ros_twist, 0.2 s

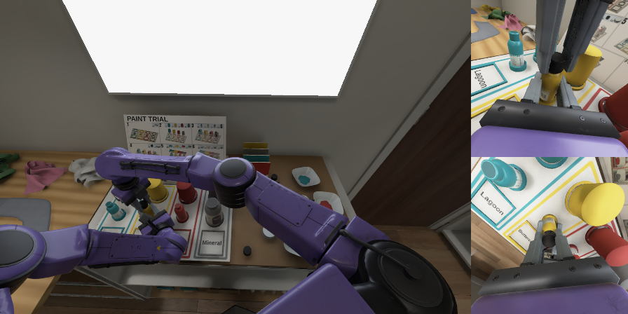R 575 87 113, 0 0 -100, 56 -83 0, 26. L 578 88 63, 94 25 -24, 26 -97 0, 32. Base. Camera 122 -38 683, 63 -34 -70, -47 -88 0

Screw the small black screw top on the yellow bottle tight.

right_twist: {linear: {x: 0.000, y: -0.001, z: -0.002}, angular: {x: 0.00, y: 0.01, z: -2.09}}
right_gripper: {position: 0.016}
left_twist: {linear: {x: 0.000, y: 0.000, z: 0.000}, angular: {x: 0.00, y: 0.00, z: 0.00}}
left_gripper: {position: 0.024}
cmd_vel: {linear: {x: 0.000, y: 0.000}, angular: {z: 0.00}}
